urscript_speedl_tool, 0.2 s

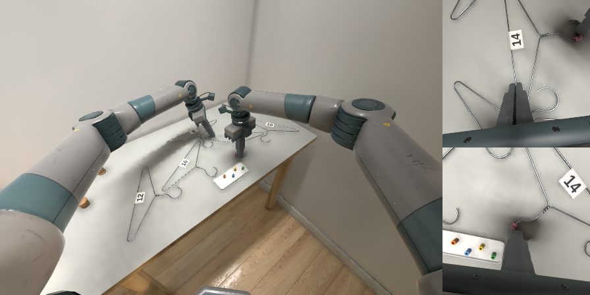R 82 568 527, 6 100 -7, 73 0 68, 0. L -45 573 667, 37 93 5, 13 0 -99, 1. Base. Camera 588, 0 71 71, 100 0 0

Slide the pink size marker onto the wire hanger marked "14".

speedl(in_tool([0.016, -0.006, 0.000, 0.12, -0.01, 1.19]), a=5) # right
rq_move(255) # right
speedl(in_tool([0.000, 0.000, 0.000, 0.00, 0.00, 0.00]), a=5) # left
rq_move(255) # left
set_base([0.000, 0.000, 0.00])
